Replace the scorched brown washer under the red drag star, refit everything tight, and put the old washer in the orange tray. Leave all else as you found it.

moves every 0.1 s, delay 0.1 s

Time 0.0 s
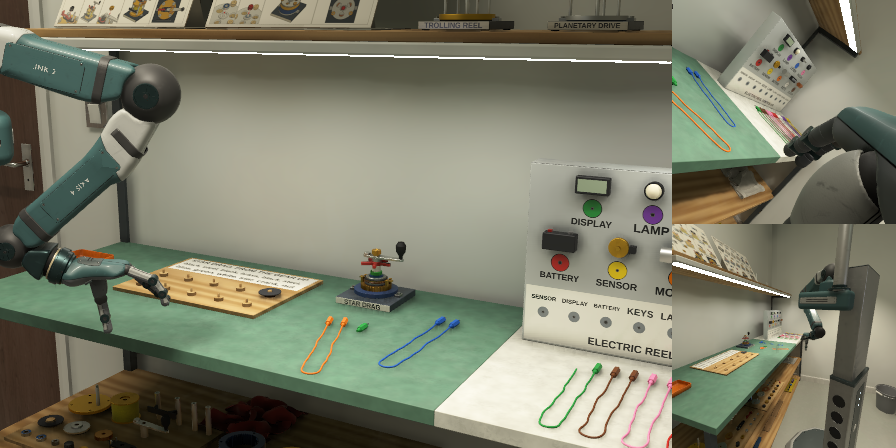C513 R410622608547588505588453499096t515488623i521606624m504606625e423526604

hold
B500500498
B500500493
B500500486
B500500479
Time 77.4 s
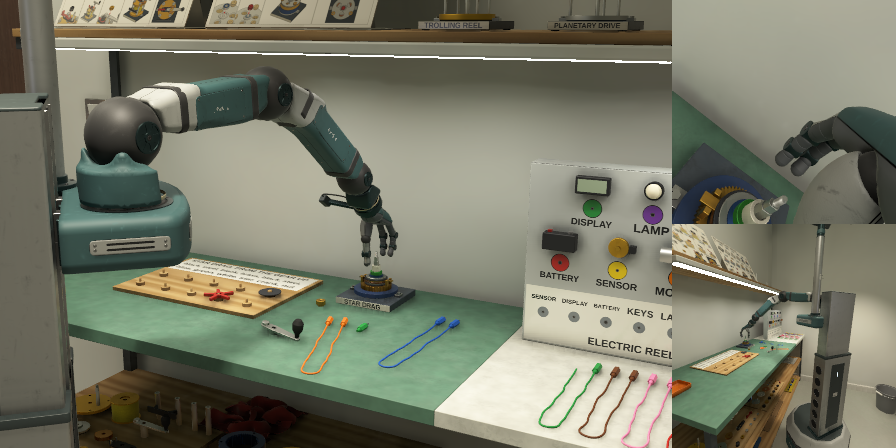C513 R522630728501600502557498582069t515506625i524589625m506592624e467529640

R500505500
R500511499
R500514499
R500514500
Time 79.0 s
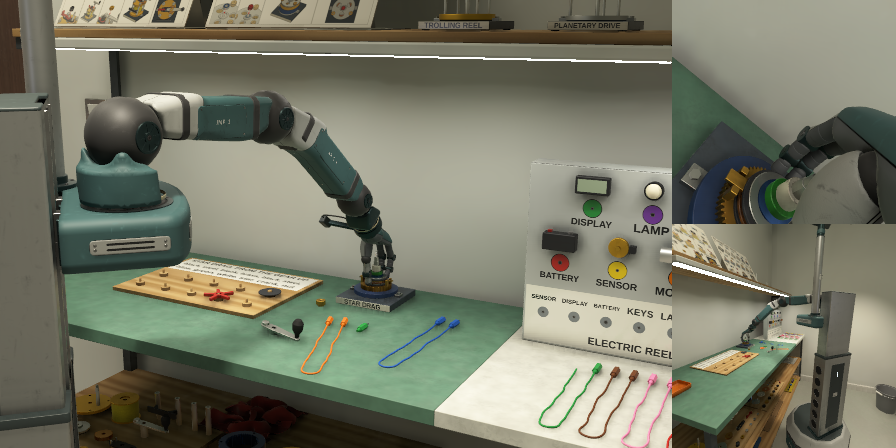C513 R522642728501600502557498582050t515513625i524577625m506577625e467540641

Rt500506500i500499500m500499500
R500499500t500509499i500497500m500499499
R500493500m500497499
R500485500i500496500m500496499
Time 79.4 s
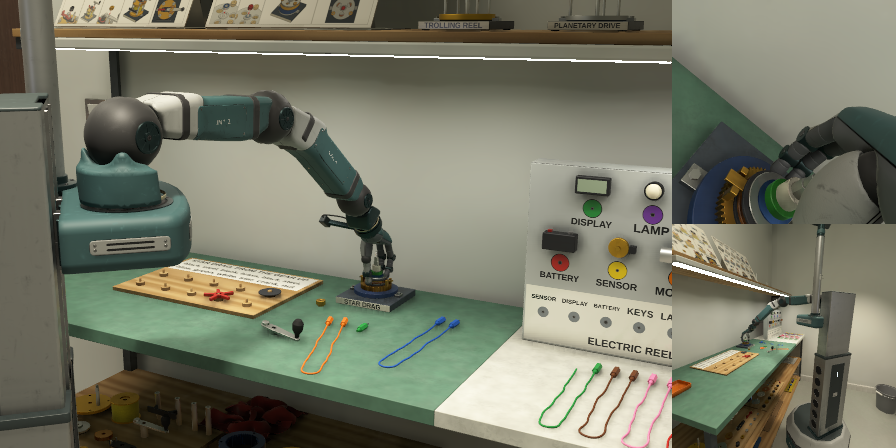C513 R522642728501600502557498582048t515514625i524577625m506577625e467540641

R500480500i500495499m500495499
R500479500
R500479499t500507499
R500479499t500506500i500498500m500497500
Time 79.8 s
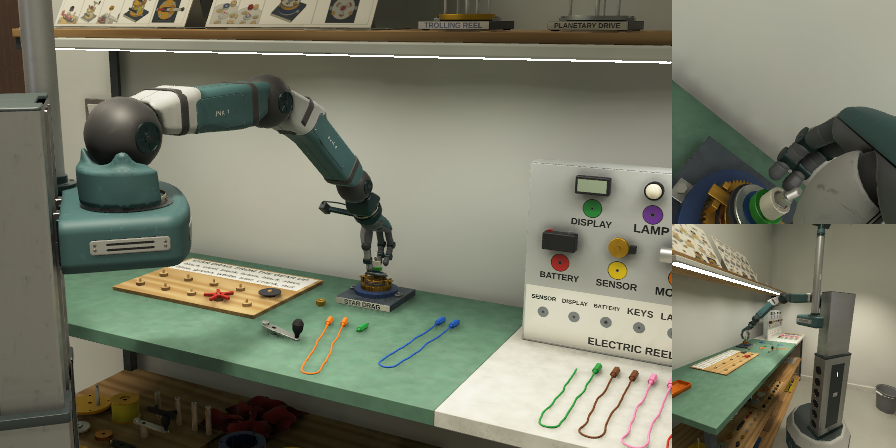C513 R522633728501600502557497582039t515519624i524572625m506573624e467533641

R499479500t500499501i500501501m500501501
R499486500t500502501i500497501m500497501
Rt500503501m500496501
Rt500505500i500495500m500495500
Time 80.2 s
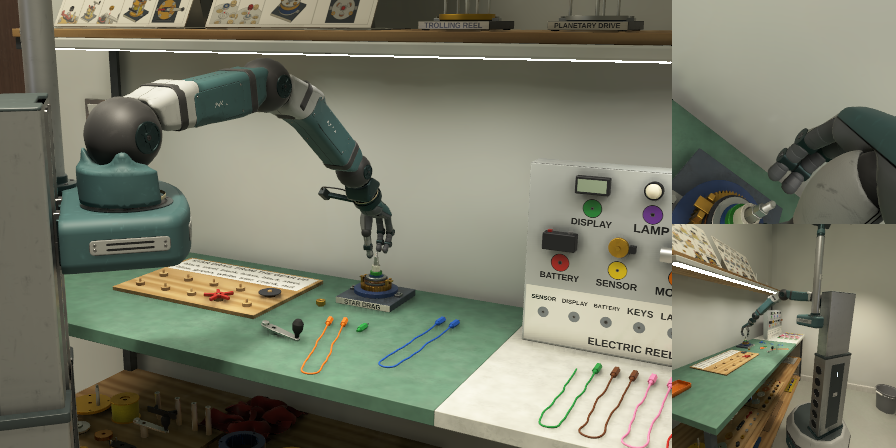C513 R522626727501600502557498582035t515521624i524571626m506571625e467525640

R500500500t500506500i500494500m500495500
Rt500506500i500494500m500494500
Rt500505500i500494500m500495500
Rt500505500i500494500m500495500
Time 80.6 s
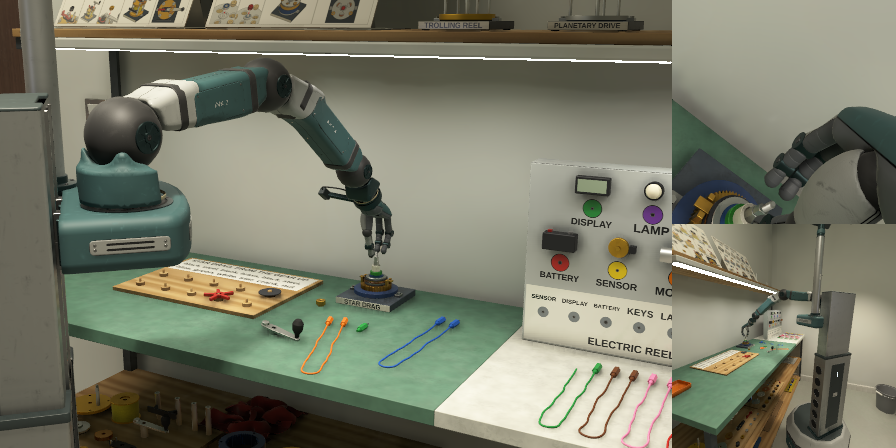C513 R522626727501600502557498582021t515528625i524564626m506564626e467525640

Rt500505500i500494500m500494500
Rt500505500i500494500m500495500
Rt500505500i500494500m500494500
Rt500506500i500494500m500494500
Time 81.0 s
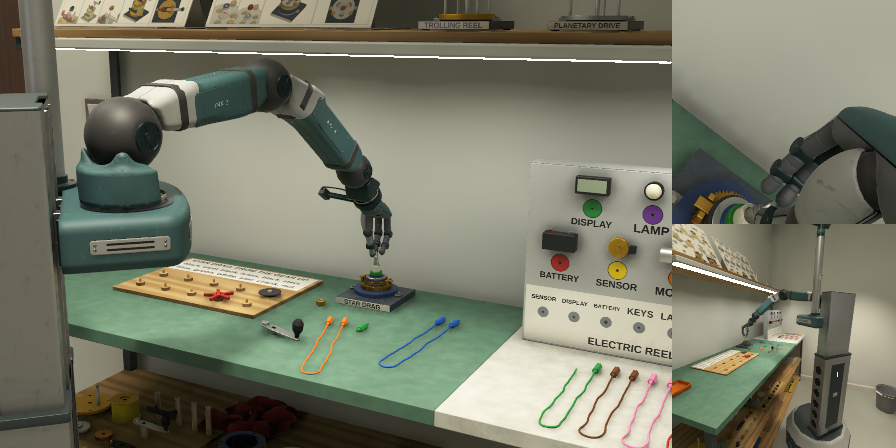C513 R522626728501600502557498582009t516534625i524557626m506558626e467525640

Rt500506500i500494500m500494500
Rt500499500i500501500m500503500
Rt499484499i500518499m500518499
Rt500468498i501530500m500530500
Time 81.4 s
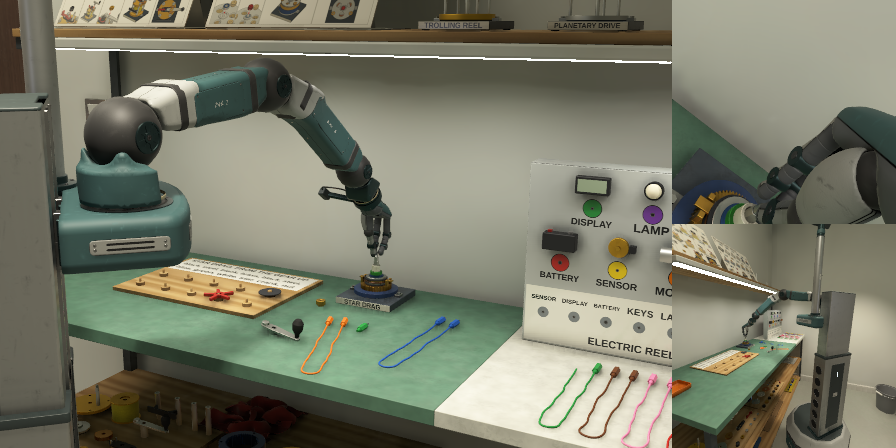C513 R522626727501600502557498582003t516536625i524553627m507555626e467525640

Rt500470499i501530499
Rt500482500i499520499m500518500
hold
Ri499503499
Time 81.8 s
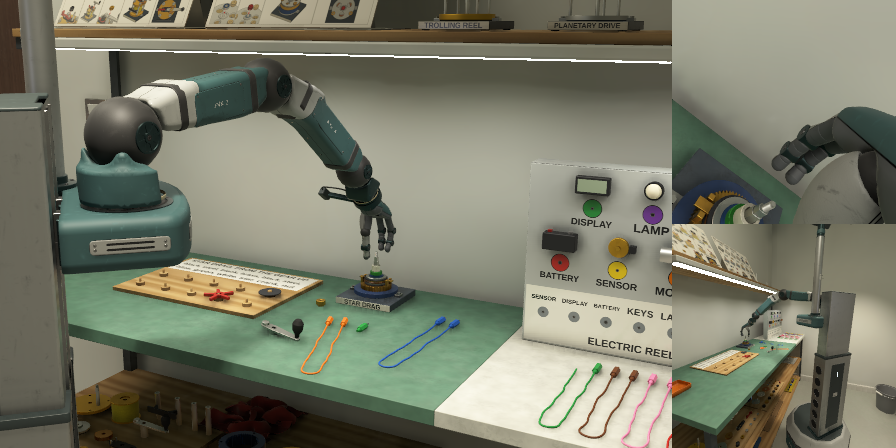C513 R522626728501600502557498582064t515506624i524585626m507584626e467525640

hold
Rt500501500
R500505500
R501512500
R501516500
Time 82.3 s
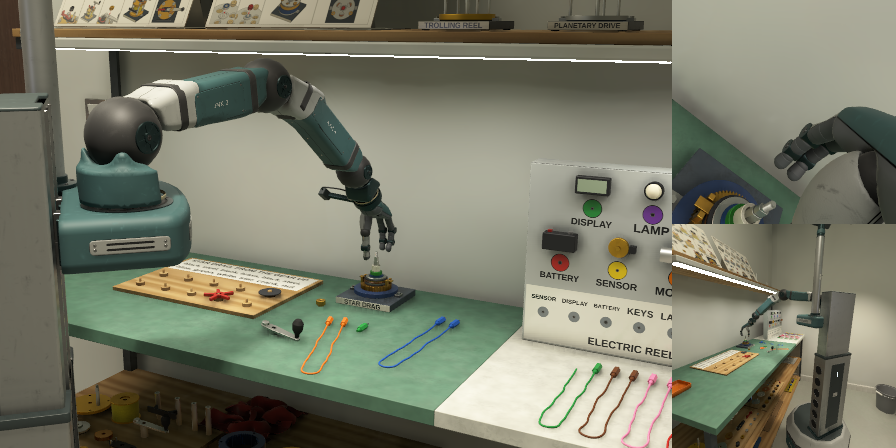C513 R522627728501600502557498582066t515506625i524587625m507587626e467526640

R501516500
R500515500
R500514500
R500513500500500500500
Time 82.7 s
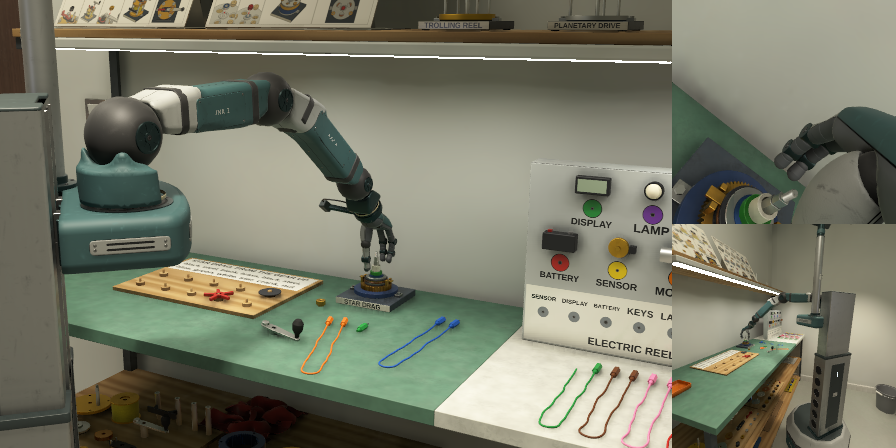C513 R522634728501600502557498582066t515506625i524587625m507587626e467532641

R500514500
R500513500
R500513499
R500508500
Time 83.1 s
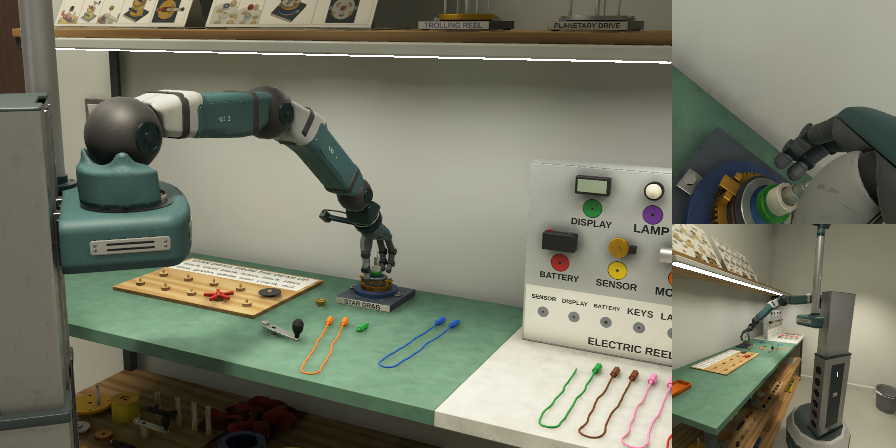C513 R522640728501600502557498582066t515506625i524587625m507587626e467538641

hold
hold
Rt500503500i500497500m500496500
Rt500504500i500495500m500495500
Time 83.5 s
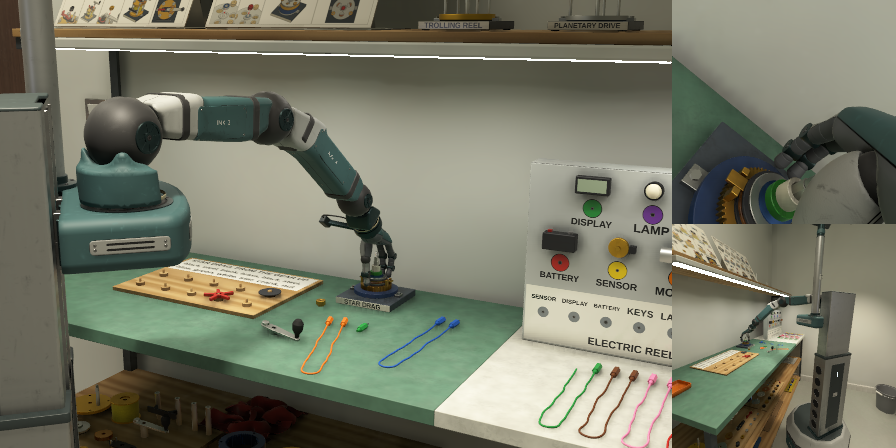C513 R522642728501600502557498582065t515506625i524587625m507587626e467540641

Rt500504500i500495500m500495500
Rt500504500i500495500m500495500
Rt500504500i500495500m500495500
Rt500504500i500495500m500495500
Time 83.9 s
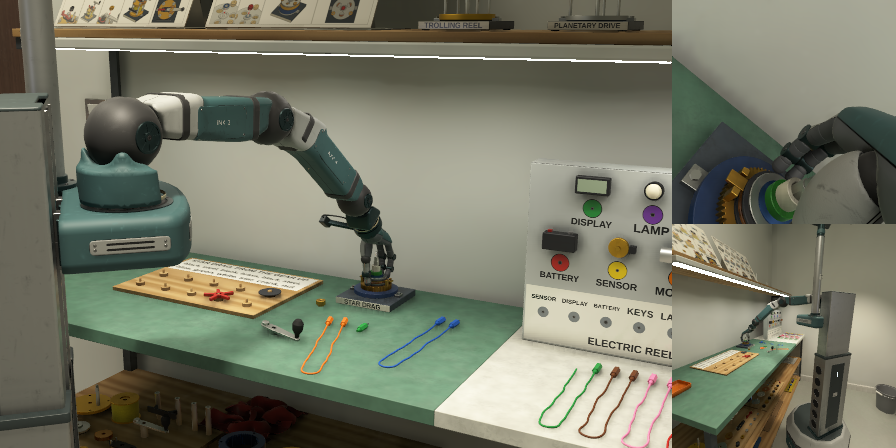C513 R522642728501600502557498582055t515511625i524581625m507580626e467540641

Rt500504500i500495500m500494500
Rt500499500i500495500m500494500
Ri500498500m500500499
Rt500505500m500499499
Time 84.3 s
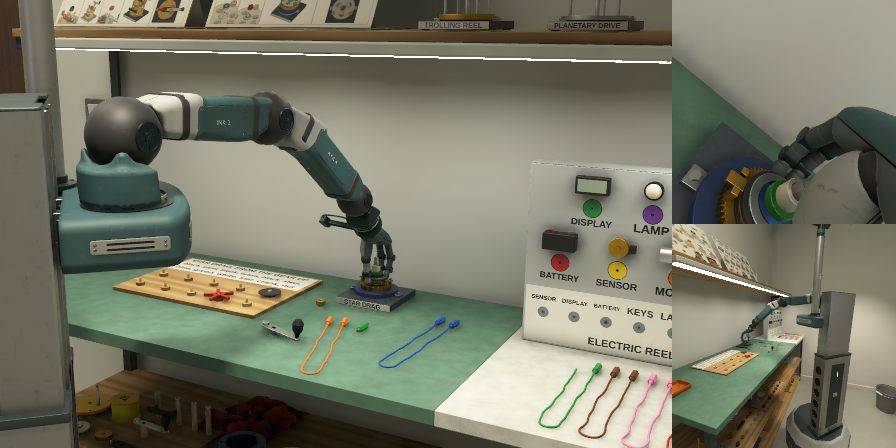C513 R522642728501600502557498582049t515512625i524576626m507576626e467540641

Rt500509499i500499500m500498499
R500499499
R500498500t500508499i500497499m500495499
R500496500i500496499
R500495500
